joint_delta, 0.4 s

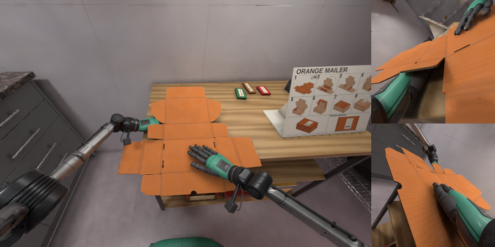R joints -5 48 -28 120 36 -23 -4, 401 -109 734, 28 25 -93, 69 62 38, 32, tips 56 104 74, 27 145 95, 4 156 99, -17 147 95, -39 122 86. L joints 51 21 -44 49 105 -56 -84, 606 81 731, 12 -37 -92, -29 87 -39, 29, tips 55 -104 74, 27 -144 97, 5 -153 102, -17 -145 97, -40 -121 88. Torso joints 233. Base. Head -4 38. Camera 144 -6 1286, 69 -5 -72, -7 -100 1

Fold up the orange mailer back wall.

R512496484480506493494498i501498503m500497505r499498501l499501497 L502501499502500500503499i500500500m500500500r499499500l499498497 B500500500
